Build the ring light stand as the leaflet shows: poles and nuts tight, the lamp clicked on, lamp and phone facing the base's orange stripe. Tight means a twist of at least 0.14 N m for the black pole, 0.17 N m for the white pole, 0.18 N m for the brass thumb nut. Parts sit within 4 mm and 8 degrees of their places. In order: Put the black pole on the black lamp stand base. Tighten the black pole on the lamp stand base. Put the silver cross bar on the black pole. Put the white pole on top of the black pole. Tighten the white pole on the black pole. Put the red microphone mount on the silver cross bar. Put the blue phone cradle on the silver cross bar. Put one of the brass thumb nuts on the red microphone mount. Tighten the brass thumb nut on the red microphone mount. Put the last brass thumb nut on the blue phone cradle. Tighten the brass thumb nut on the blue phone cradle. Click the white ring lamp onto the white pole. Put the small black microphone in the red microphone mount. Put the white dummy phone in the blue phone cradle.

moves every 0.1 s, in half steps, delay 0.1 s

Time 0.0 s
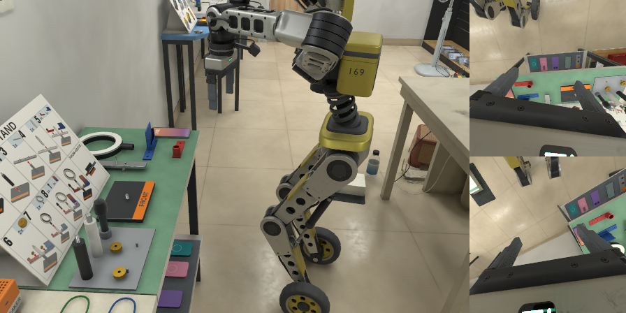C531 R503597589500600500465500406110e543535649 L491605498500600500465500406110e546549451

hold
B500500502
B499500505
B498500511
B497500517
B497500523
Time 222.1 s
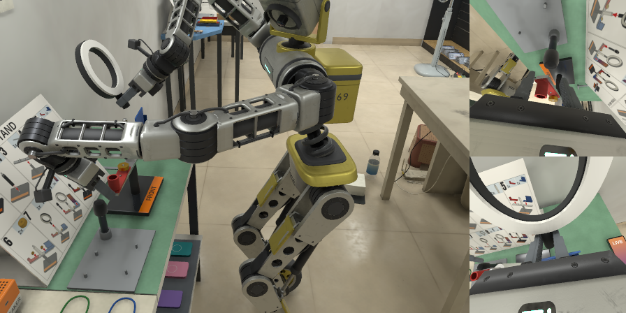C531 R422607499423564507508499600021e476535559 L424635434529587541418500558050e480587415

R528456421504500545500
R525462426505500541500e512520419
R520470435503498537500e493536438
R513480452501498526500e493532455
R508488469500500517500e498522469
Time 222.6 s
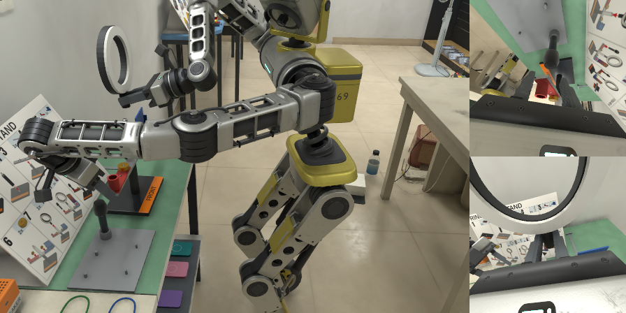C531 R429597480405530508508499600021e480538536 L424635433529587541418500558050e480587415

R503494485e499512484
R501498496500500503500e501504496
hold
hold
hold
hold
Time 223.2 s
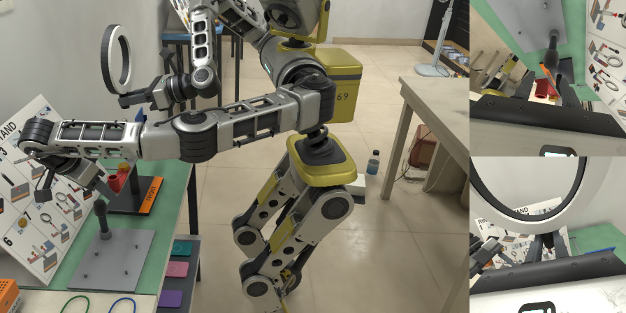C531 R429596477404525508508500600021e480541532 L424635433529587541418500558050e480587415

hold
R499504494
R500510490e488520493
R500518483e479534492
R498522479501502498500e479540487
R499518484e483534490
R500508493e487520498
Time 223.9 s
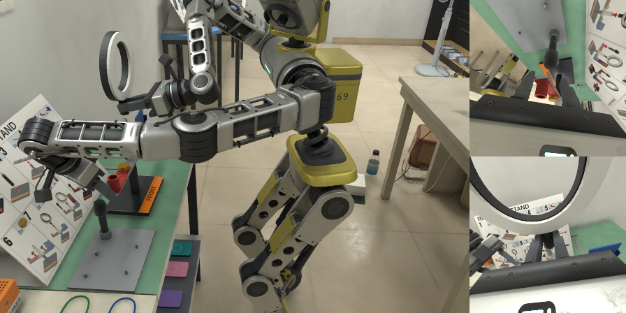C531 R429599474404526508509499600021e477547529 L424635434529587541418500558050e480587415

R500502500
R500502500
hold
hold
hold
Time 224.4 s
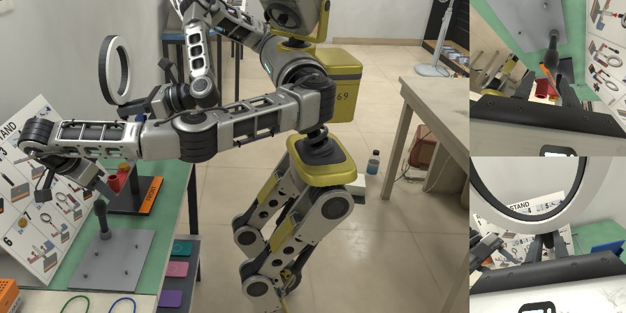C531 R429601472404526509509499600021e475550529 L424635433529587541418500558050e480587415

R500502500
R500506500
R500510500
R500510500
R500510500
R500510500
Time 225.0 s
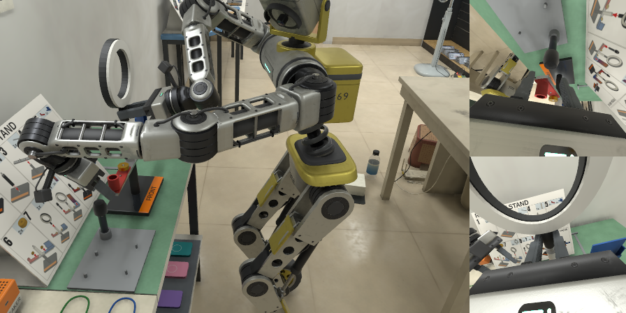C531 R429603472404526509509499600021e475551529 L424635433529587541418500558050e480587415

R500510500
R500510500
R502510501
R502510501
R501510498
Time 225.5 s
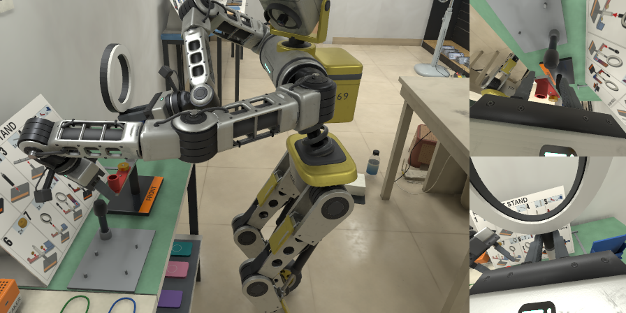C531 R429606473404526509509499600021e474552528 L424635433529587541418500558050e480587415

R501510498e492516501
R500512500e486522505
R500516500e488522503
R500520500
R500524500
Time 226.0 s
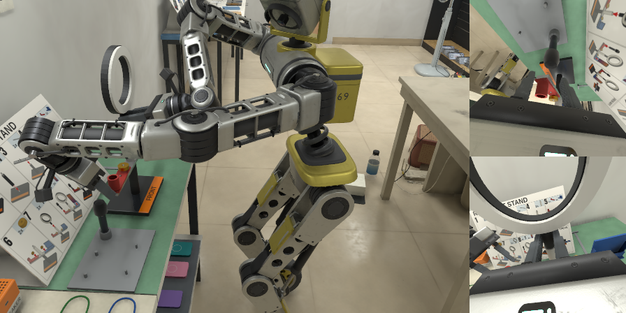C531 R429606472403524509509500600022e473556528 L424635434529587541418500558050e480587415

R500502500501500498500
R500500500501500496500
hold
R500500500
hold
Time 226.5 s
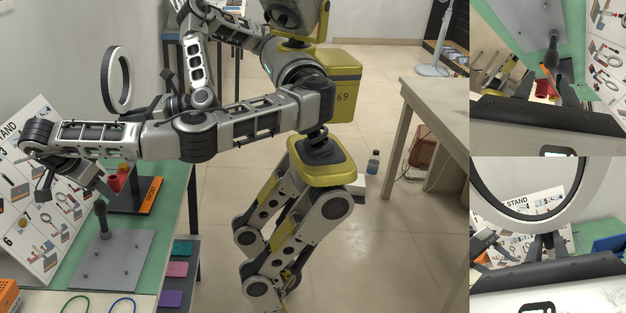C531 R429607472404525509509500600021e472556528 L424635433529587541418500558050e480587415

hold
R500498500502500497500
R500496500
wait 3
R500498500
R500500500
hold
hold
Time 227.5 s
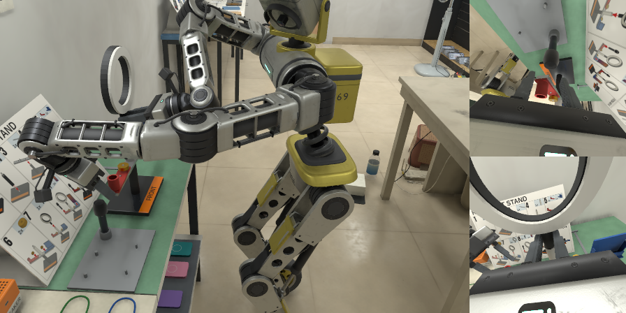C531 R429607472404526509509499600021e472556529 L424635433529587541418500558050e480587415

R500500500501502498500
R502500501501506498500
hold
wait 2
R500500500502504501500
hold
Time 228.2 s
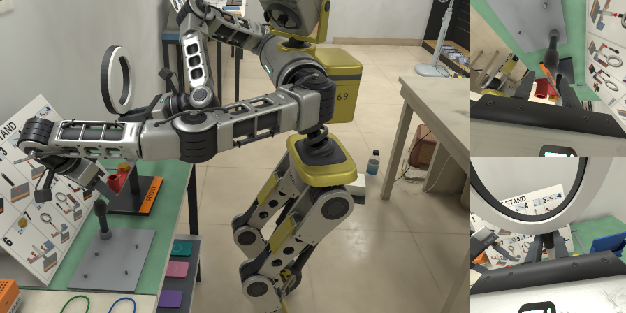C531 R429607472404527511511499599022e472556528 L424635433529587541418500558050e480587415

hold
R500500500502506501500
R500500500502508501500
hold
hold
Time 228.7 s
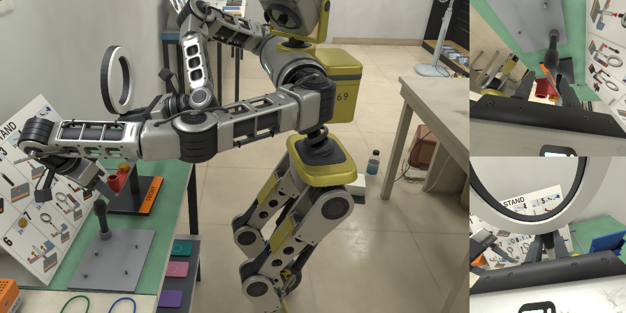C531 R429607472404526514514499599022e473557527 L424635434529587541418500558050e480587415

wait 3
R502500501502506501500
R502500501502508501500
hold
R500500500
hold
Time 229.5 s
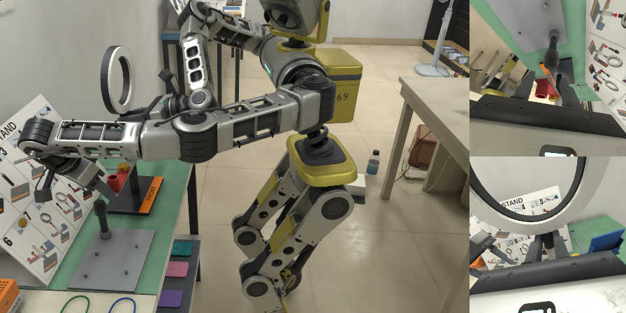C531 R429607473405526517517499599022e473557526 L424635433529587541418500558050e480587415

hold
hold
L503488500498506506500
R500502500 L506472499497512515500
L510450497495520526500
L514432498494528535500
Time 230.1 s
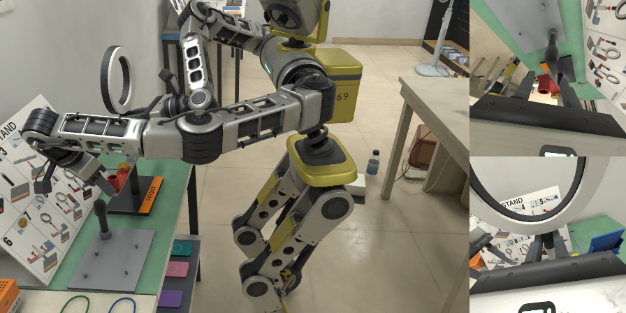C531 R429607473405526517517499599021e473557526 L425631433525589537422495563050e483586411

L517422497492534541500
L518422499490536544460
L523448502488536543460e552474454
L527482507485538541460e555488456
L530524510483538537500e552512459
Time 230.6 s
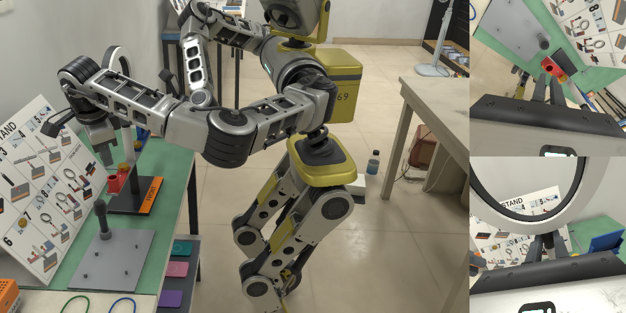C531 R429607473405526517517499599021e473558526 L430614433497597524453477585004e496578397

L532552511480536535500
L533568512477536535500
L529570514477536535500
L516556512476534532500
L503540510477530528500
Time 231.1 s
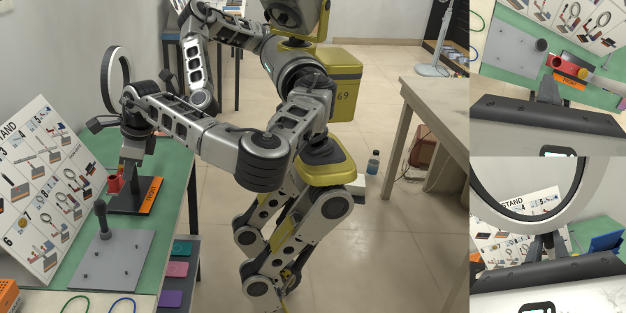C531 R429607473405526517517499598021e473557526 L438627436471595510489486598000e510584387

L492524507483522520500
L490512503490514510500
L487504501495506504500
L484502501
R500502500501502498500 L487502501
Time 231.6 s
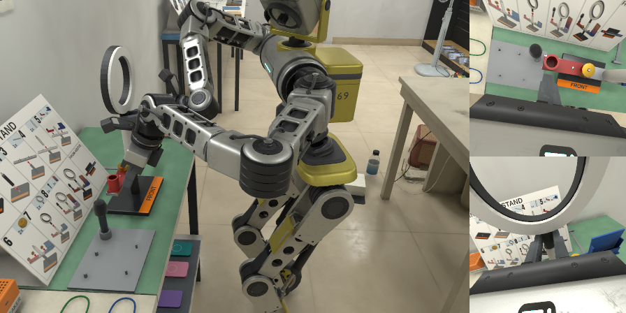C531 R429607473405526517517499598021e473557526 L436633438458591503508500600000e512586386

L493500500
L496500499
L494500501
L494500501
hold
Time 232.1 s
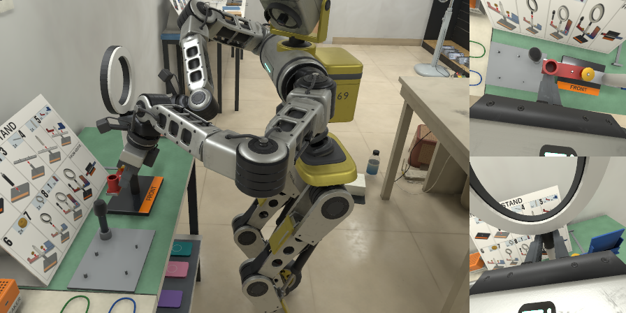C531 R429607473405526517518499598021e473557526 L435633438458591503508500600000e510587387

L494498501
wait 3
L494500498
hold
hold
R500504500
R500506500
hold
R500506500501502498500
R500506500501504498500 L493500500
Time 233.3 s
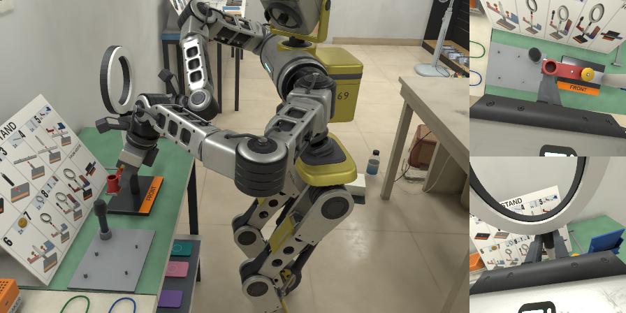C531 R429607473405526518518499598021e473558525 L434633438459591504508500600000e510586387

R500506500501506498500
L491498498
R500506500501504498500
L491498498
hold
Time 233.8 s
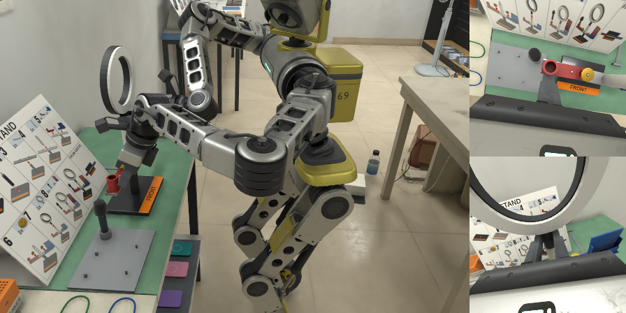C531 R429607473405526520520499598021e473558525 L434633438459591504508500600000e510586387

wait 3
L500500497
L507500498
R500504500 L514502498
R500502500 L517500497
L511500498
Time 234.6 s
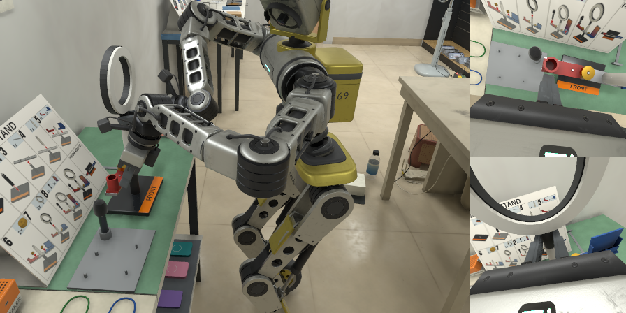C531 R429607473405526520521499598021e474558524 L436633438458591504508500600000e511587387

hold
R500500500
hold
hold
R500502500500500500520
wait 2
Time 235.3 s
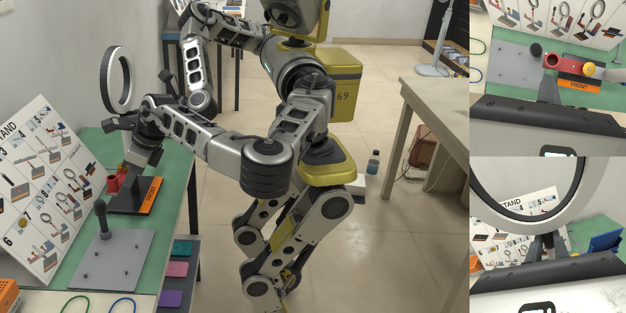C531 R429607473405526520520499598021e474558525 L437633438458591503508500600000e512587386

hold
hold
hold
hold
hold
R511496498 L502496491504494495500
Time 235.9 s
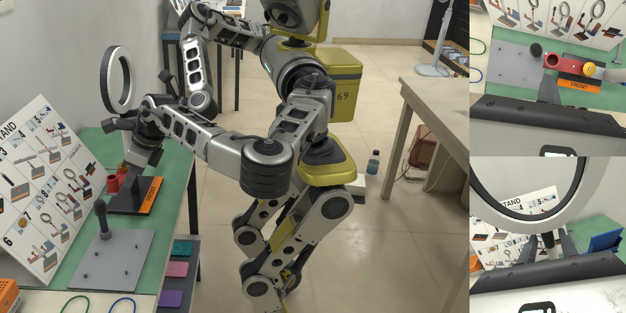C531 R429607473406526520521499598041e474558524 L437633438458591503508500600000e512587386

R524492498e501504498 L503490482510488490500
R538492503500500497500e499502502 L505480469517478480500e508488496
R545496516499502492500 L508474459523470472500e506484495
R538504543499502484500e497490508 L506472455526466467500e500486500
R527518567501502476500e473482560 L499474454529464464540
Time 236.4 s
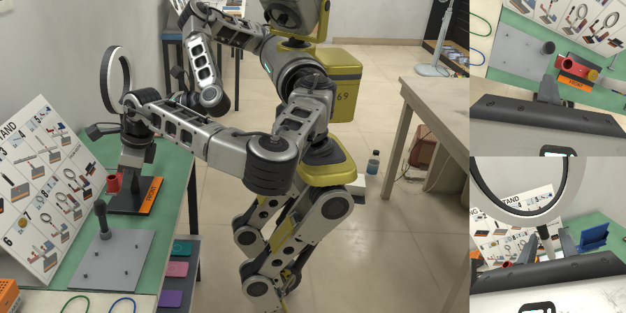C531 R438606475407530521521498598041e473557525 L438628430473596511488486598000e514584385

R516526589498500469500e473468584 L483478463526462462540
R511530603497500463540e486450594 L470484470521464461534
R511530607497502460540e485460608 L464492478517466463500
R506530606496502458531e479484623 L462500487514466463500
R499530606496500455500 L466516510511464461500
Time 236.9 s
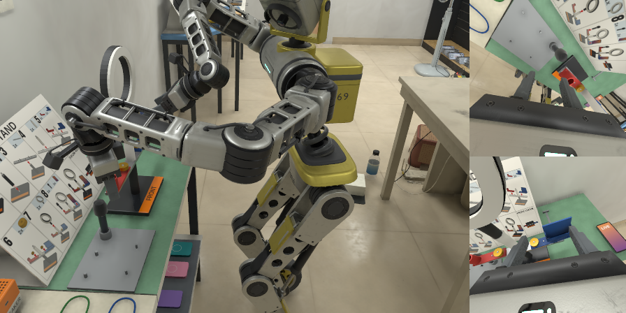C531 R442613500421558520520494598084e468548548 L432624421501596527449477583050e503582391

R497528605497500453500 L469532532509464457500
R497524599496500455500 L474544545506466458500
R496522596495500456500 L479546549506470462500
R498522598496498455500 L486534539503478472500
R498524598496498455500 L492520524502486484500
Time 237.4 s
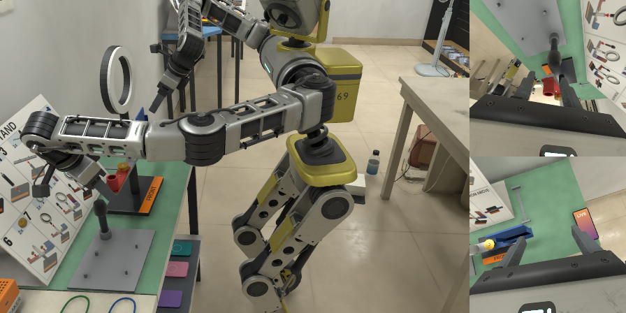C531 R441619528452586516516490598090e467553586 L425633431526588539421496561050e484586409

R496530589496500455500e535532588 L496508509
R498542578496498455500
R497552562493498455500 L498502499500500500500
R495564551493498455500
R494568545493498455500 L500500500
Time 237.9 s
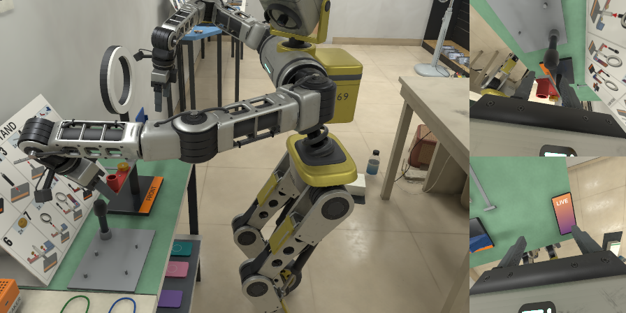C531 R441629548488599511510490599090e475563608 L424635433529587541418500557050e480587415

R496566546493498455500
R497562545491496458500
R495560541490496460500
R495558541491498461500
R494554538493498462500
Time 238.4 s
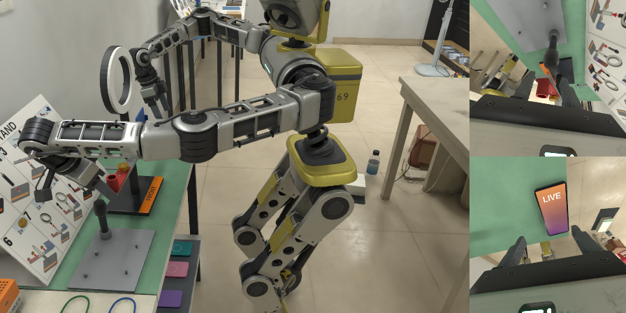C531 R439648561533594502504497600090e472576609 L424635434529587541418500558050e480587415

R496540529493498472500
R498524516495500484500
R500510507
R499502502501500498500
hold
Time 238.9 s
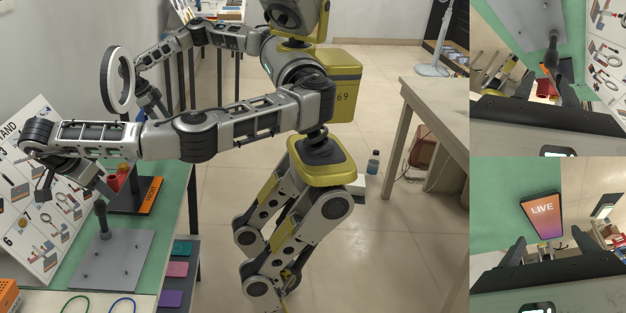C531 R439656567550587498503501600090e469584604 L424635433529587541418500558050e480587415

R500500500
hold
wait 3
L500508500
L500518500
L500532497
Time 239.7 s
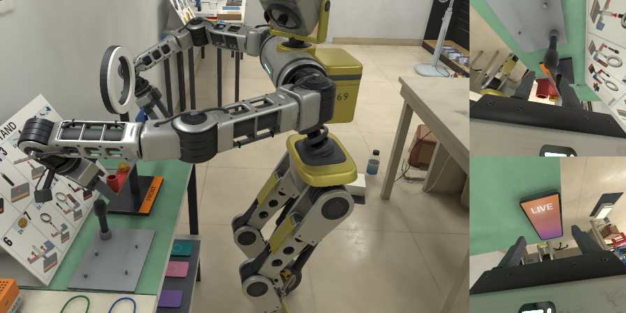C531 R439656567550587498503500600090e469584604 L424635433529587541418500558050e480588415

L500544497
L498550499
L498550499
L500536500
L500520500
